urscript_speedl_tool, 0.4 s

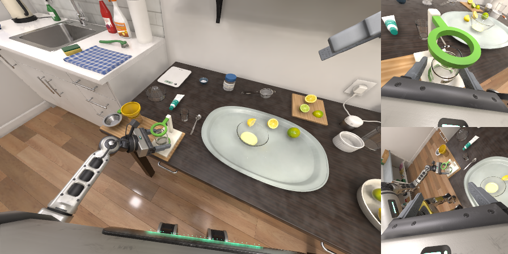R 231 95 236, -71 68 20, 60 42 68, 110. L -119 505 329, 75 47 46, 52 0 -85, 80. Base. Head 6 52. Camera 567, 0 79 61, 100 0 0

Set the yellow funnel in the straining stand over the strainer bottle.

speedl(in_tool([0.000, 0.000, 0.000, 0.00, 0.00, 0.00]), a=5) # right
rq_move(0) # right
speedl(in_tool([-0.005, -0.001, -0.020, 0.00, 0.00, 0.00]), a=5) # left
rq_move(69) # left
set_base([0.000, 0.000, 0.000])
set_head([0.00, 0.00])
